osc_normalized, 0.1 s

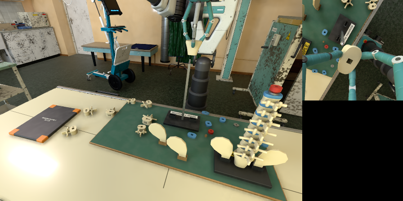R 378 -51 1141, -14 -1 -99, -99 -1 14, 37, tips 0 -30 199, 19 11 198, -19 10 198. Base. Camera 1051 3 1253, -80 -30 -52, -34 94 -1

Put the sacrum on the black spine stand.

[0.022, -0.008, -0.013, 0.000, 0.000, 0.000, 0.75, 0.000, 0.000, 0.000, 0.000, 0.000, 0.000, 0.000, 0.000, 0.000, 0.000, 0.000, 0.000]
